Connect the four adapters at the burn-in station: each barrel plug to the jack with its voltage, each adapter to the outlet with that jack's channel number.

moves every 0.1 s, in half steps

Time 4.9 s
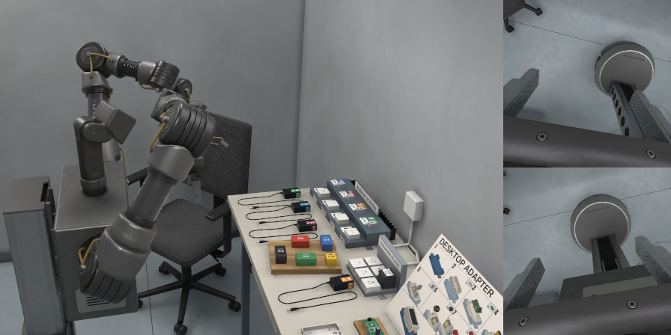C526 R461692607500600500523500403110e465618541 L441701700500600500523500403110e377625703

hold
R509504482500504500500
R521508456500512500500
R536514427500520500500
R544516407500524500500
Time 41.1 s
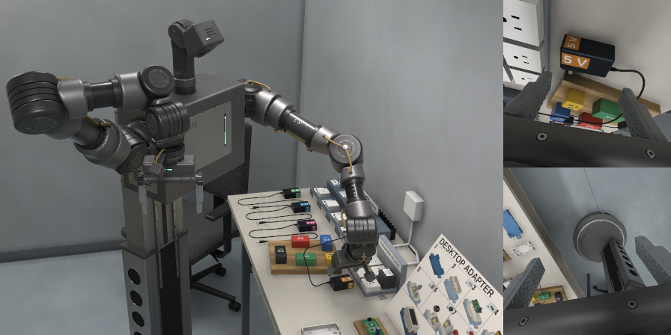C526 R456664532500600500400500495110e395595518 L575779635486584552404500473082e572677641

hold
L501502502500500500500
L501500502
hold
L503502501500500500492
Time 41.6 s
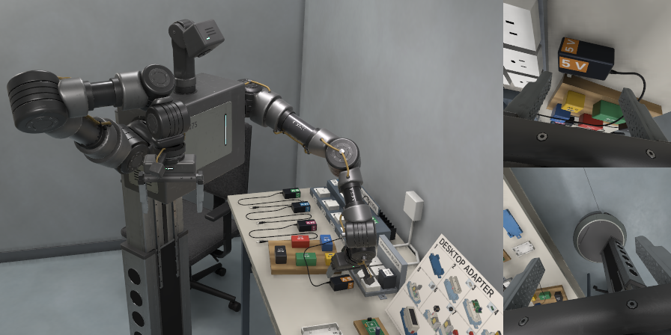C526 R456664533500600500400500495110e395595518 L575780635486584553403500474082e569679639

L508506502500498500500
L509512503500496500500
L508514504
L505518504500498500500
L502524503
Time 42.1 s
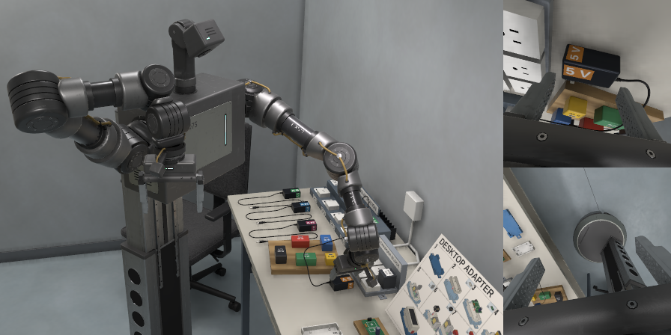C526 R456664533500600500400500495110e395595518 L577784636485584552404500472074e568682639

L499528503
L498530501
L498528501
L499526503
L501518502
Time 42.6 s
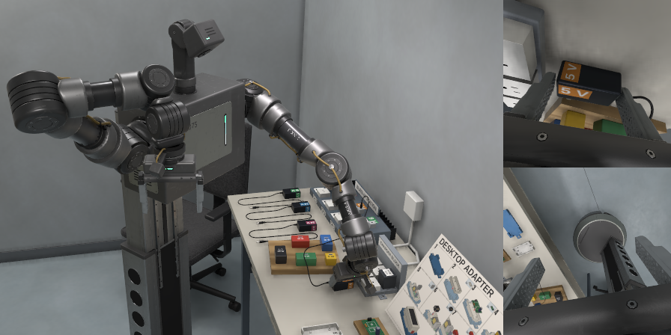C526 R456664533500600500400500495110e395595518 L577790636484584553404500472074e563689637

L500512500
L500506500
hold
hold
L500500500500500500460
L500500500500500500460
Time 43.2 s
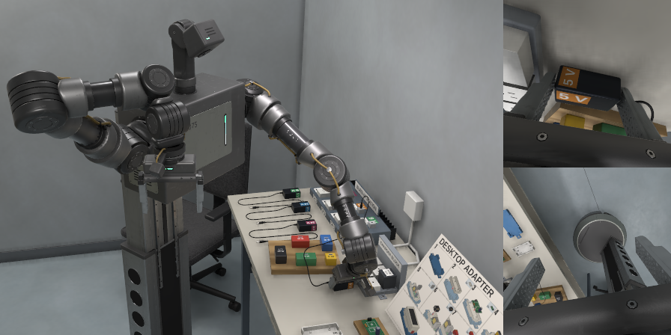C526 R456664533500600500400500495110e395595518 L577792636485584553404500472074e561691636

L500500500500500500460
L500500500500500500490
L500500500500500500490
L500500500500500500490
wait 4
L499470503492500498500
L502438503481500496500
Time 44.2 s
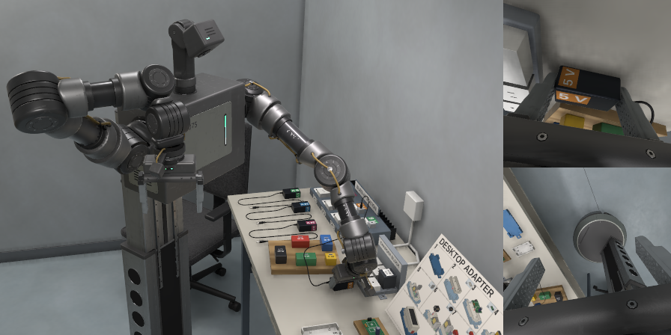C526 R456664533500600500400500495110e395595518 L576790637485584552404500472069e564689639

L506414506471500493500
L504410517468502492500
L504408531464502493500
L506410549461500492500e566416662
L506416563461500492500e548424674
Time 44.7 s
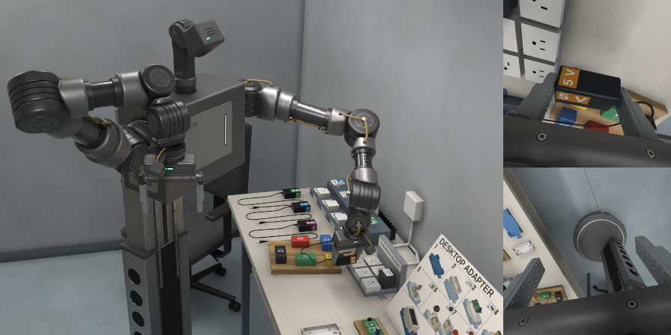C526 R456664533500600500400500495110e395595518 L578769642493596526404500473069e588665672

L505424573461502492500e526446692
L505432580458502491500e503462701
L508442581458502491500
L509452578460502490500
L510464577460502490500
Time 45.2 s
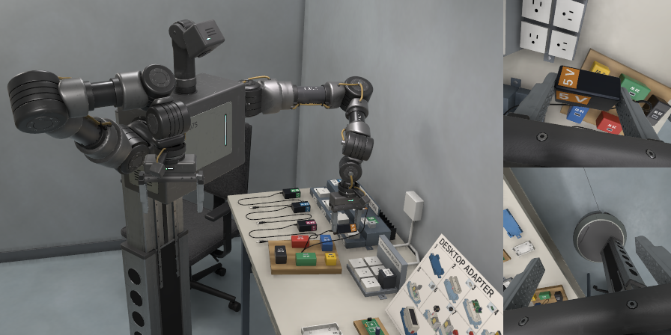C526 R456664533500600500400500495110e395595518 L580753661501600491403498475069e588655721

L512478576460500490500
L514492579458500491500
L517506577458502491500
L519518576460502490500
L521528575460500490500
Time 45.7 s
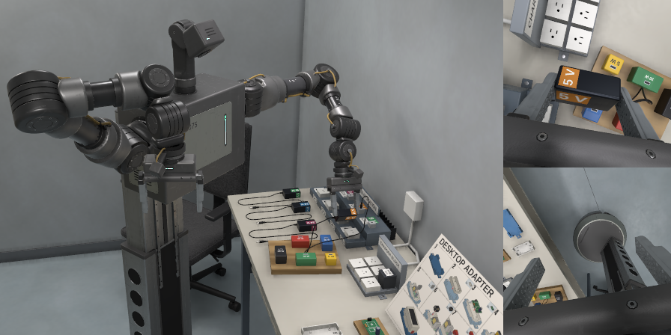C526 R456664533500600500400500495110e395595518 L584751680508590457403498477069e563657761

L522534574459500489500
L523538576459500489500
L522540577459502489500
L521544568462502489500
L515548552465502490500
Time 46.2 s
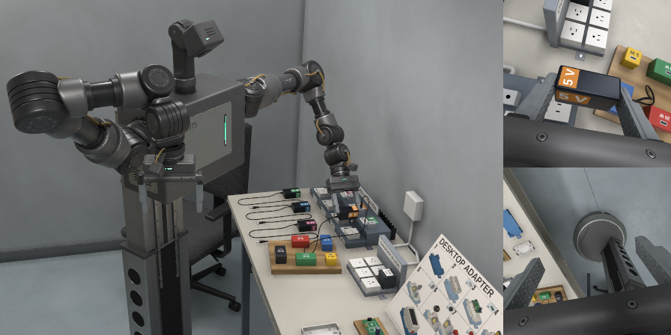C526 R456664533500600500400500495110e395595518 L589760698515569429402499478069e554657769

L509550532471502493500e544556454
L503548512477502494500e535572458
L498538501483500497500
L496520498
hold
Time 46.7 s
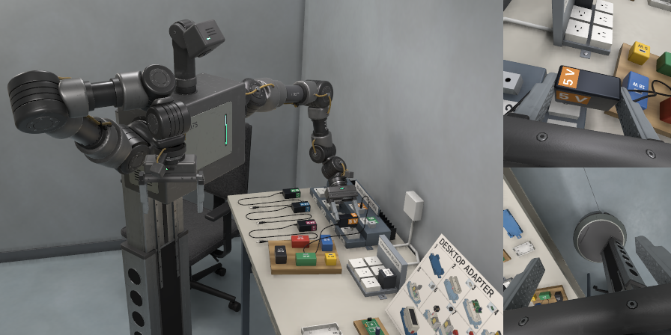C526 R456664533500600500400500495110e395595518 L590770702517555418402500480069e561670761

hold
hold
hold
hold
L502500499
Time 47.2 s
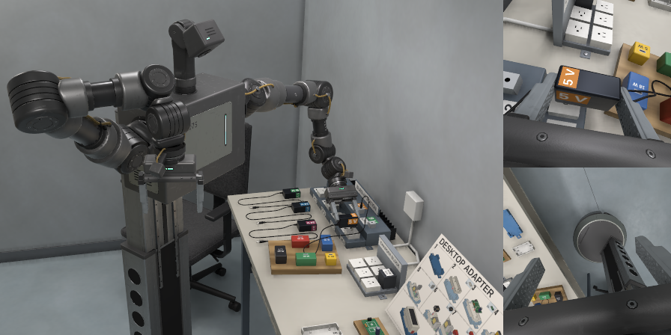C526 R456664533500600500400500495110e395595518 L590770702517555418402500479069e561670761

hold
hold
hold
L502502499497500499500
L503506498494500499500
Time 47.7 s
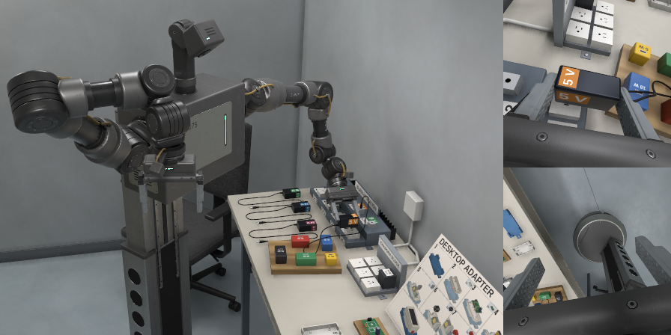C526 R456664533500600500400500495110e395595518 L591771702517554418402500479069e561670761

L503508498
L502508499
L500510500
L500510500
L500510500
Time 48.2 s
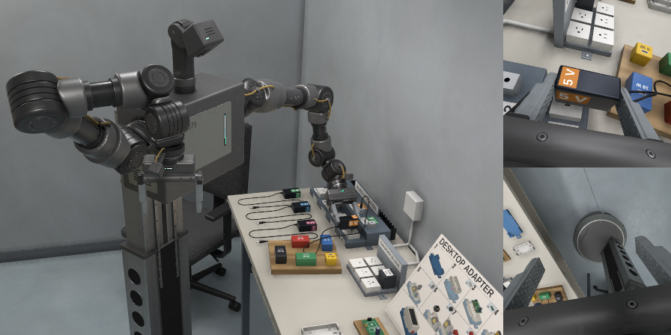C526 R455664533500600500400500495110e395595518 L591772702518552417402500479069e562674759

hold
L500510500
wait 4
L500508500
hold
L502506499
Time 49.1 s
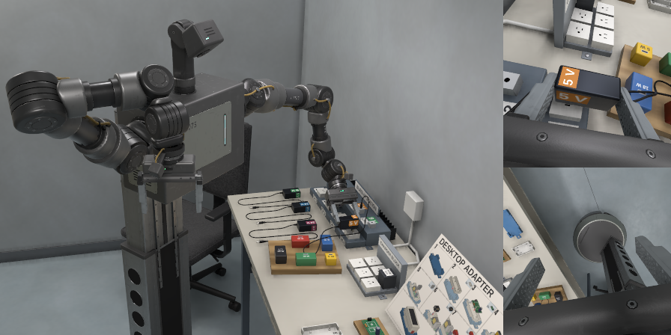C526 R456664533500600500400500495110e395595518 L591772702518552417402500479069e562674759

L499506498
L497506499
hold
L497506502
L499506503
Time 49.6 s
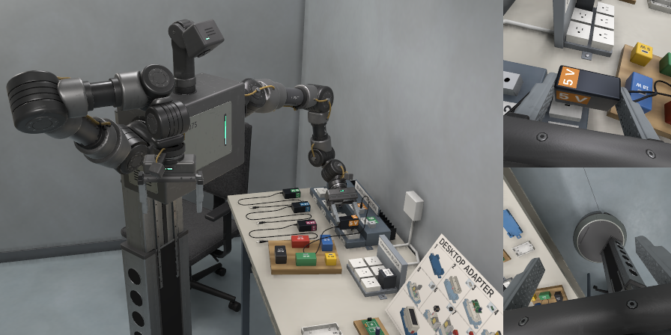C526 R456664533500600500400500495110e395595518 L591772702518552417402501479069e562673759

hold
L498506504
L499506503
L502506503
hold
L503508501
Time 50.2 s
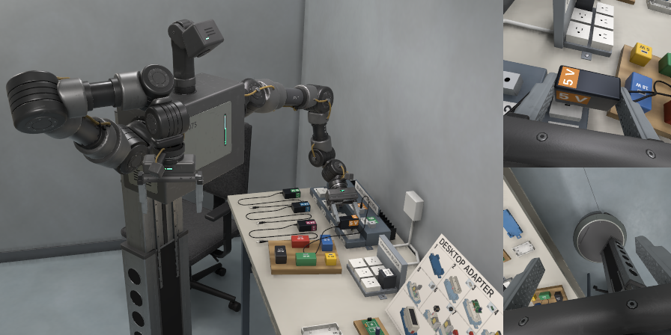C526 R456664533500600500400500495110e395595518 L591772702517552416402500480069e562674759

L502508499
L502506499
L501506497
L499506496
L498506497
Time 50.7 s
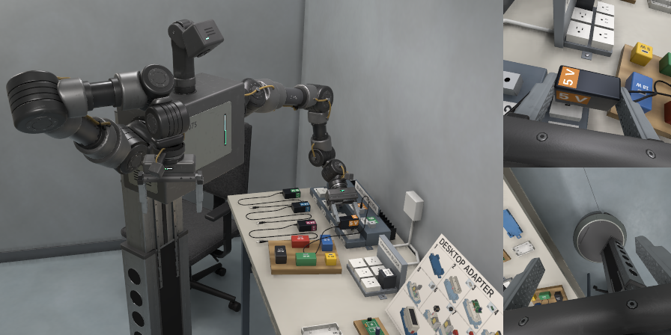C526 R456664533500600500400500495110e395595518 L591772702518553417402500479069e562673759

L497506495
L495506496
hold
L494506499
L494506502
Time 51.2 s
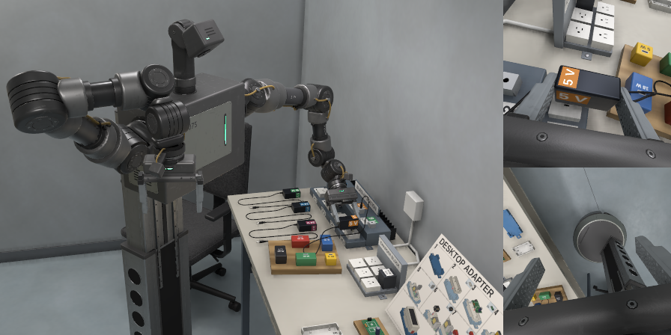C526 R456664533500600500400500495110e395595518 L591772702518553417402501479069e562673759

hold
L495506503
L497506507
hold
L500506507
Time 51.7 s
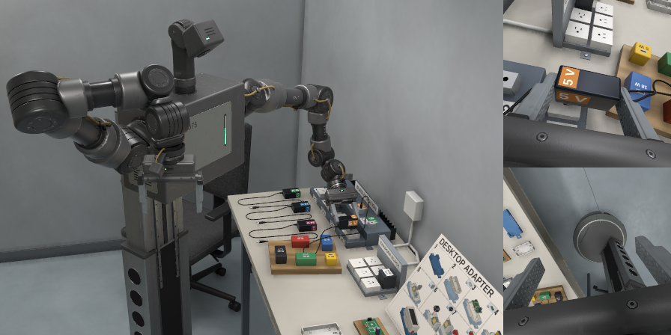C526 R456664533500600500400500495110e395595518 L590772702518552416402500480069e562674759

L503506508
hold
L505506504
L501504504503500501500
L498504504
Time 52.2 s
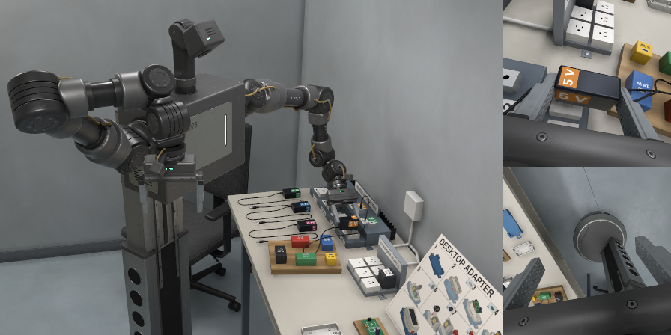C526 R456664533500600500400500495110e395595518 L591773702517552417402499480069e562674759

L498504504
L498506504501502502500
L499506503
L499506503501500504500
hold
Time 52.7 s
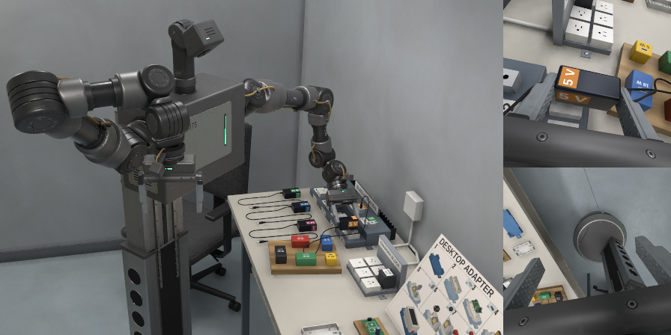C526 R456664533500600500400500495110e395595518 L591773702516552416402499480069e562675759

L498508501501500502500
hold
L498510501499500503500
L498508501499500503500
hold
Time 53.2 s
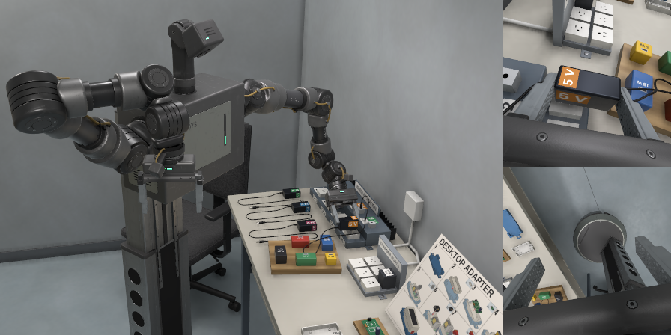C526 R456664533500600500400500495110e395595518 L591773703517551415402499480069e562676758

hold
L500506500501500502500
L500500500500500500500
hold
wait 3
L503508498506500501500
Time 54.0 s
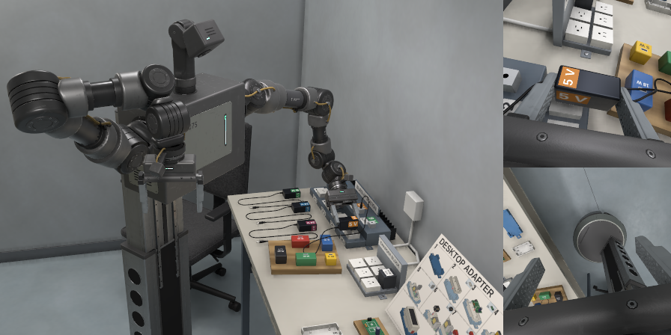C526 R456664533500600500400500495110e395595518 L591773703517551415402499480069e562676758

L502516496509498503500
L502522496509498503500
L502526499505500504500
L502528499503500505500
L502534499
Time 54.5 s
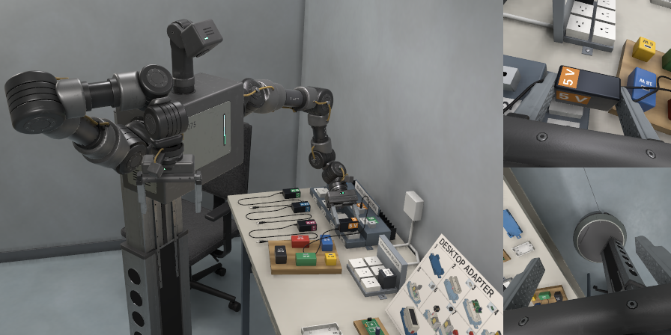C526 R455664533500600500400500495110e395595518 L591775702517554417402500480069e562676758

L503540498504500507500
L503546498507500510500
hold
L503536498
L502524499503500505500
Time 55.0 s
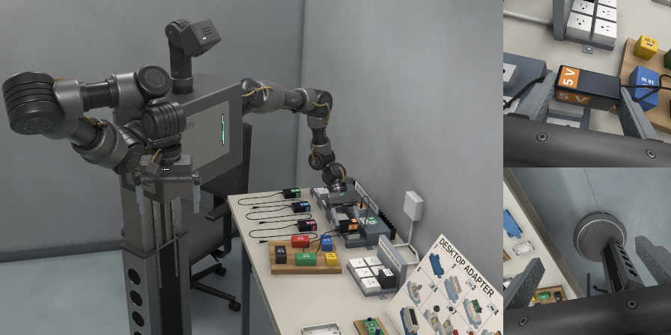C526 R454665533500600500400500495110e395595517 L591776702517554417402499480069e562678757

L500510500501500502500
L500504500500500500500
L500500500
L500498500
hold
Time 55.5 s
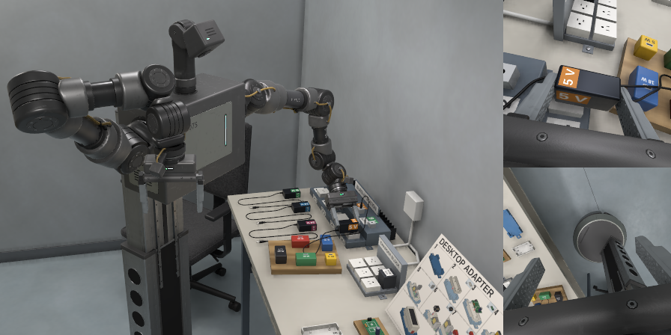C526 R456664533500600500400500495110e395595518 L591776702517554417402499480069e562676758

hold
hold
L500500500500500500513
hold
hold
hold
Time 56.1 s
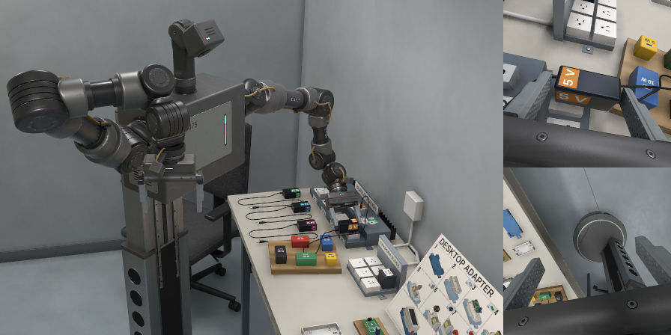C526 R456664533500600500400500495110e395595518 L591776702517554417402499480082e562676758

hold
hold
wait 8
L496472512506498501500
L491448523512496504492
L479442523519486511500
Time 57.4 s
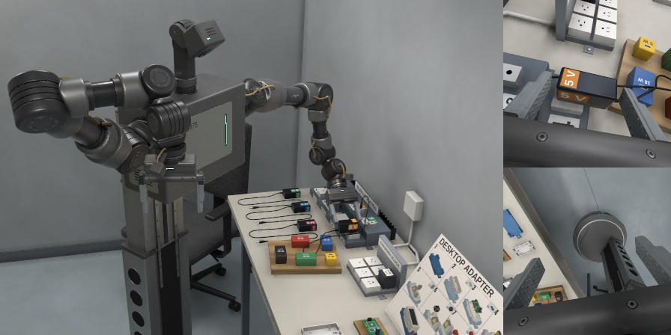C526 R456664533500600500400500495110e395595518 L591771704518557420402499478082e560669762

L467460512524478518484
L460478505527472523500
L461490502527470523492
L462496501527468523500
L464496500524468522493
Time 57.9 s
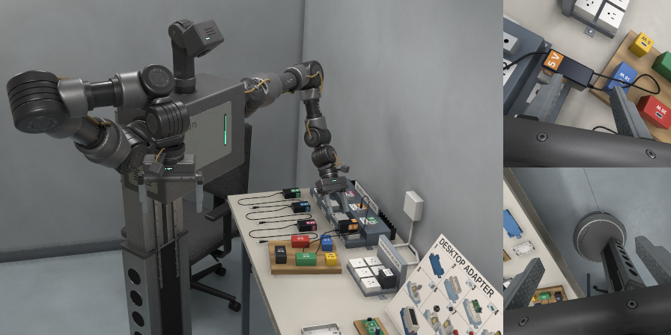C526 R456664533500600500400500495110e395595518 L581765706523576440412490454058e552654770

L462496501524468522500
L461496502524466522492
L461496499524466522500
L461496499524468522493
L460496500525468524500
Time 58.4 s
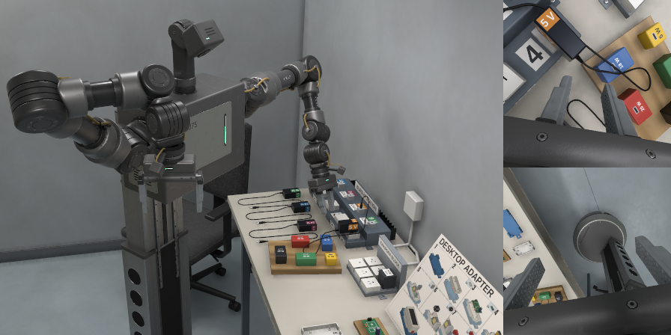C526 R456664533500600500400500495110e395595518 L572764706521591464431487429036e551652771

L460496500525468524493
L458498501525468524500
L455500501524468525494
L452504500522468526500
L448508498520468530496
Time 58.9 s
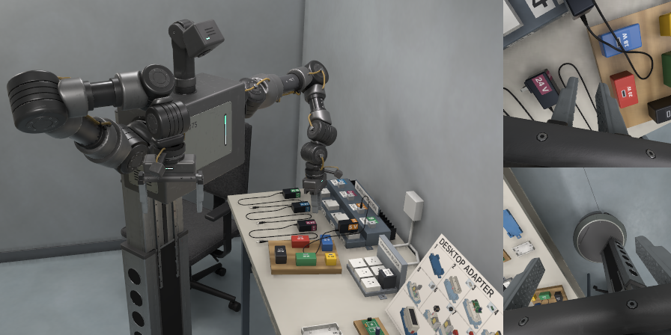C526 R456664533500600500400500495110e395595518 L561764707508599487456492411023e558657766

L442512500516468532500
L441516498515468533500
L438522497511468536500
L438526497510470537500e526522471
L437528499505472537500
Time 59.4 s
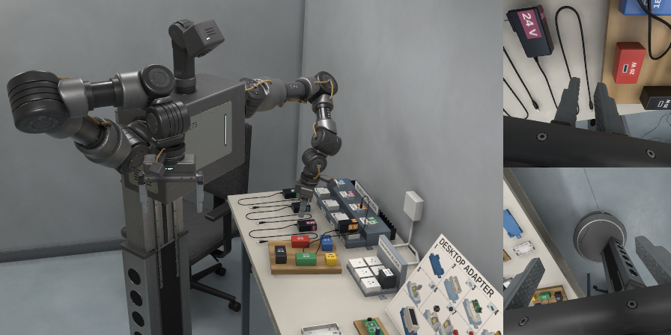C526 R456664533500600500400500495110e395595518 L546768706481598497484494402019e565664758

L439530495503472537497
L436532494501470538500
L438532493500472536500
L437532496498472537500
L439532495498472537500
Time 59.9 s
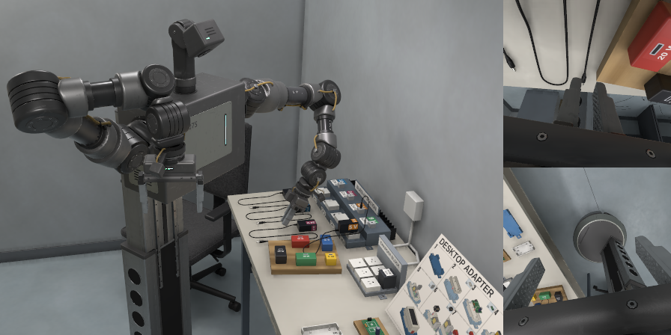C526 R456664533500600500400500495110e395595518 L531776705452587490510494401016e567671754

L441530494500472536500
L445528493500474533500
L455524496500478529500
L466518496499484520500
L482510498499492510500
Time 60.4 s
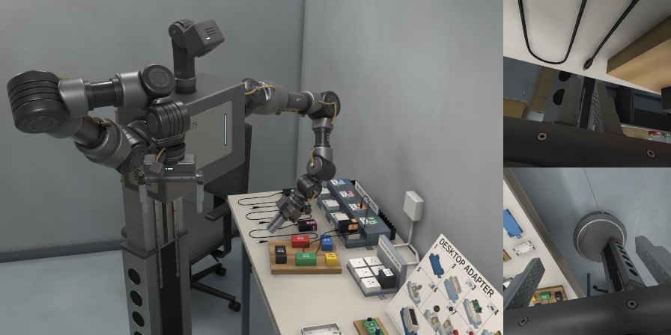C526 R456664533500600500400500495110e395595518 L518783703434572478531500405016e567679751

hold
hold
L500498500500500500500
hold
L494508499
L483524497500498500500
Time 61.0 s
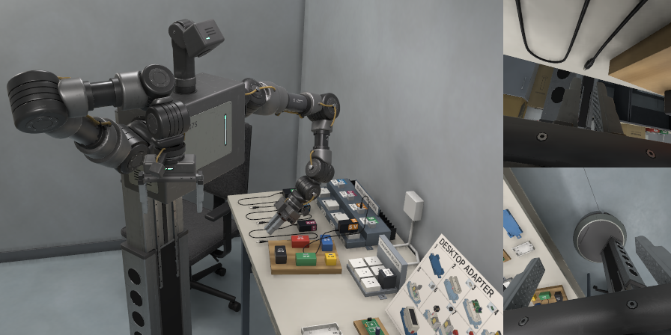C526 R456664533500600500400500495110e395595518 L517784703433571477533500405016e567680751

L476534497500496500500
L475538495
L482534495
L488526496500498500500
L494516499
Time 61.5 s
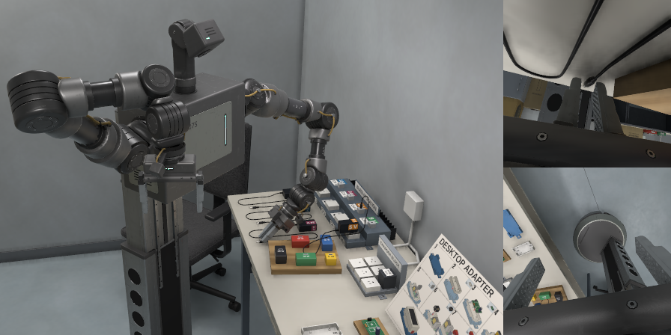C526 R456664533500600500400500495110e395595518 L512792702433571476535500406016e566687748

L497510499
L500506500
L500504500
L500504500500500500484
hold
hold
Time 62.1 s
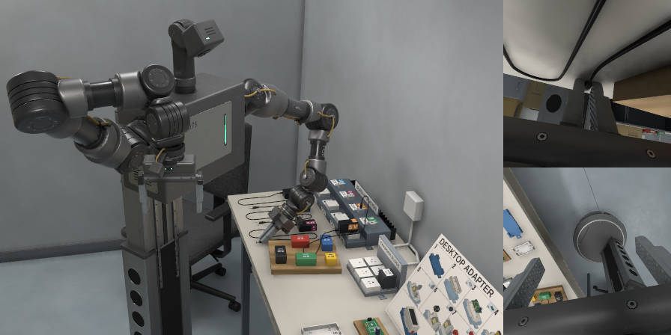C526 R456664533500600500400500495110e395595518 L512793702433570475535500406008e566688748

hold
hold
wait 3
L515476509503502491500
L531450518504506481500
L545438528501516476500
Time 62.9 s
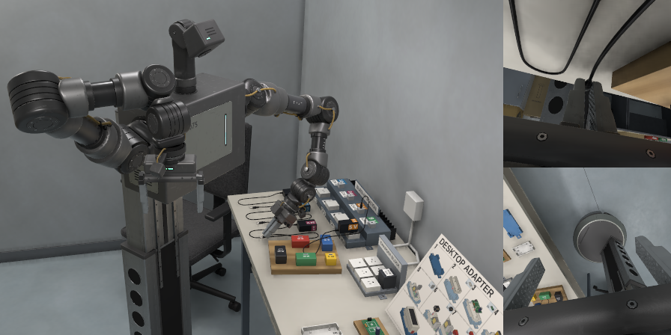C526 R456664533500600500400500495110e395595518 L516787704439576478532499405008e566682751

L546448534499526477500
L548460536496532476500
L545472535495536477500
L545478535496536479500
L545480535496536479500
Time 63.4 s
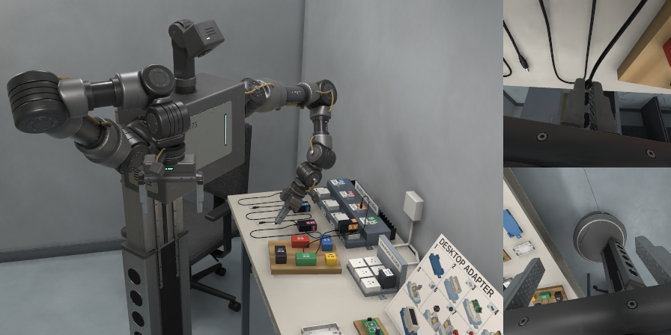C526 R456664533500600500400500495110e395595518 L528778713451587491503491400008e564670758

L542480535496536479500
L541480533495536477500
L543480532495534477500
L543478532495534477500
L544478533495536477500
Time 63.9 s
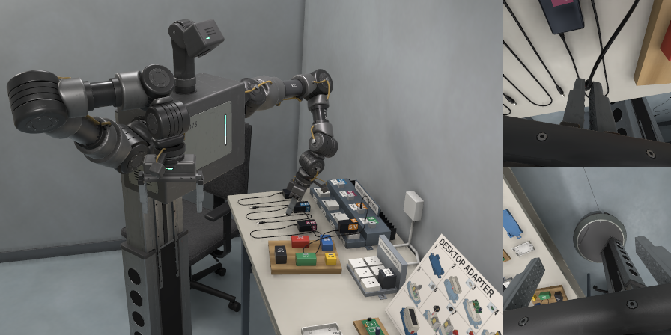C526 R456664533500600500400500495110e395595518 L538773721467595499471489405008e561662763

L544478533495536477500
L545478532495536477500
L545478532495534477500
L551478534493532476500
Re498500501 L559478538490530473500e450458537
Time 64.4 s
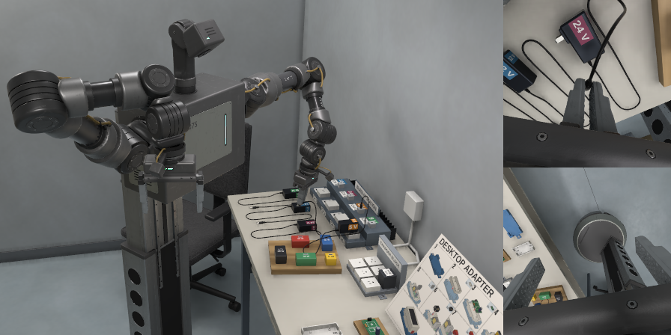C526 R456664533500600500400500495110e395595518 L551767730487599501442493419008e554653769

L567480544486524471500
L576482550480518470500
L581486554476508470500
L586488554471500471500
L585492552468492473500e460484519
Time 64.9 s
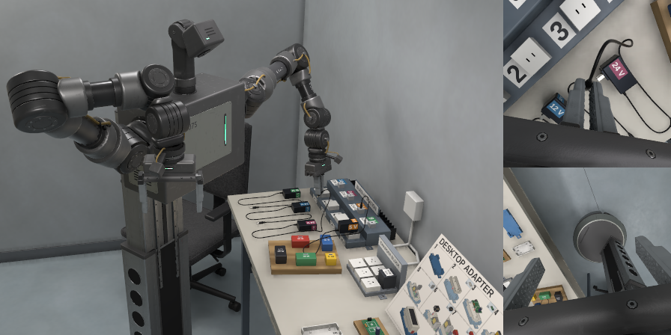C526 R456664533500600500400500495110e395595518 L570764742511598482434494425008e540643778

L582494549466488474500e471500514
L581496547466484477500e481514510
L577498548467482479500
L577498548467482479500
L573498545468484480500
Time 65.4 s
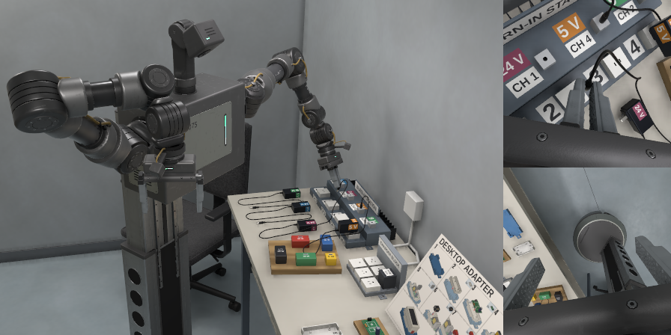C526 R456664533500600500400500495110e395595518 L590763755533585458442483420008e536646780

L558500536475488483500
L543502529484490487500e531530485
L534502523489492491500e563524468
L533502521489492491500e587534447
L528510513489494491500
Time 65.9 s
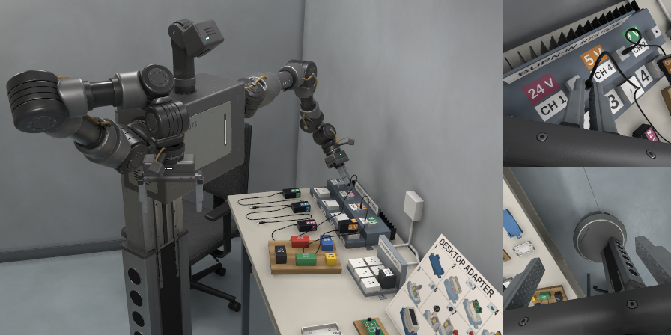C526 R456664533500600500400500495110e395595518 L601763762544575451446478418008e548654774

L519526504488494489500
L511536498488496489500
L499528496490498492500
L498512497495498496500
hold
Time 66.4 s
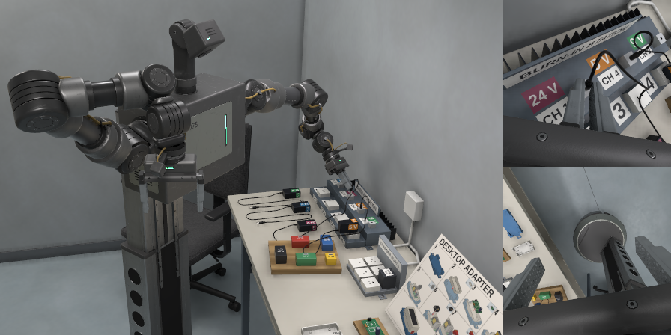C526 R456664533500600500400500495110e395595518 L602769762550569447447475419008e557673764

hold
hold
hold
hold
L501500502
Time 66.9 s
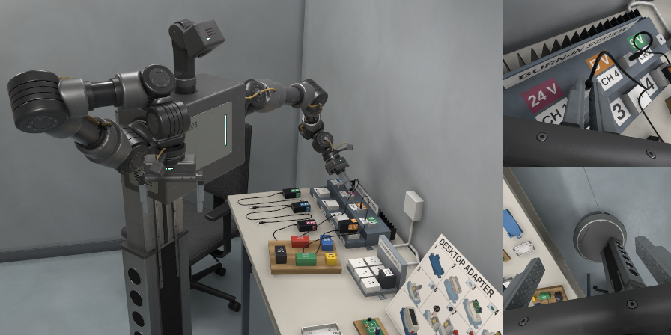C526 R456664533500600500400500495110e395595518 L602769762550569447447475419008e557673764

hold
hold
hold
hold
hold
L500504500
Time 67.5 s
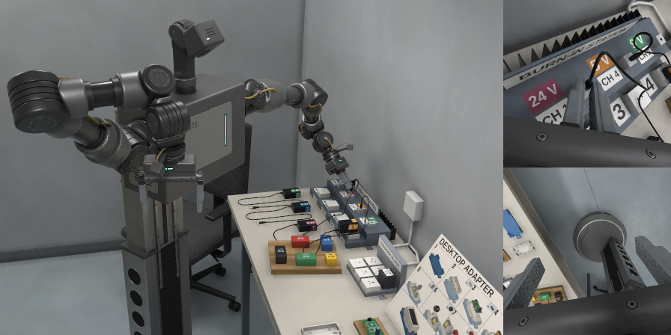C526 R456664533500600500400500495110e395595518 L603769762550569447447476419008e557673764

L497508499497500499500
L499510498e491516501
L500510500
L502506503
L501504502503500498500
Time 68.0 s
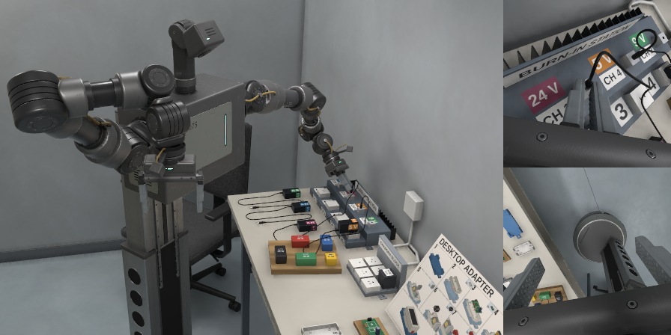C526 R456664533500600500400500495110e395595518 L602771762550568446447475419008e555677764

L501502502513500491500e501470509
L499502498523498485500
L498504497530498480500
L497506495531500482500
L498506497521502488500
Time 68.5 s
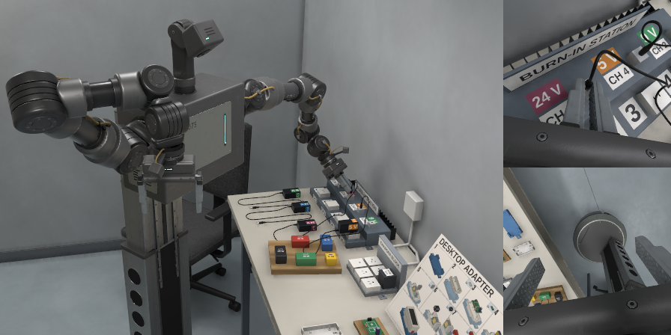C526 R456664533500600500400500495110e395595518 L602771761559570460446497416008e555667767

hold
hold
hold
L500510500501500502500
L500518500502500503500e499508498
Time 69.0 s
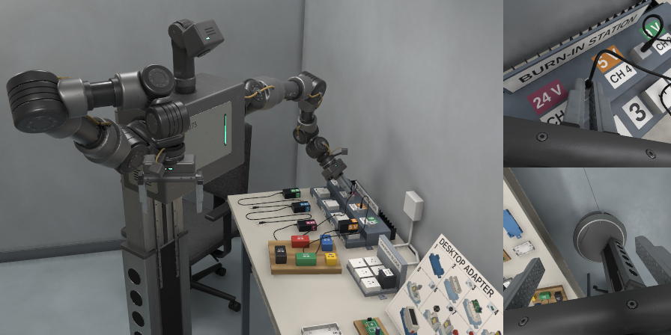C526 R456664533500600500400500495110e395595518 L602772761560570462445502416008e555666767

L500524500e497514499
L500526500501500504500
L501524502
L501522502
L501514502
